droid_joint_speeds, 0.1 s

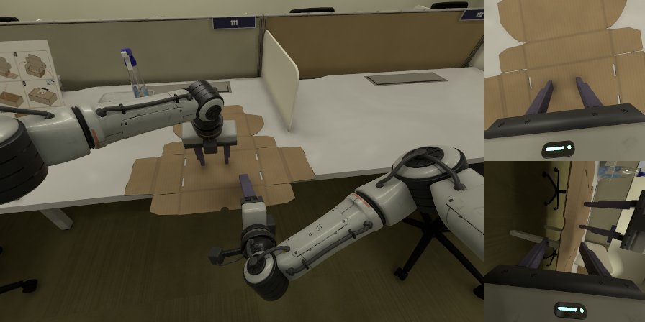R joints 72 19 -122 112 -9 -94 30, 514 -65 743, 94 1 -34, 34 0 94, 80. L joints 87 5 -98 61 75 -70 59, 628 11 768, 34 -1 -94, -3 -100 0, 60. Torso joints 254. Base. Camera 150 -10 1226, 71 -9 -70, -13 -99 0

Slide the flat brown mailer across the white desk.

[0.01, 0.00, 0.01, 0.02, 0.01, -0.01, -0.01, 0.37, 0.16, 0.21, -0.16, 0.61, 0.28, -0.11, 0.30, 0.53, -0.007, 0.000, 0.000, 0.00]
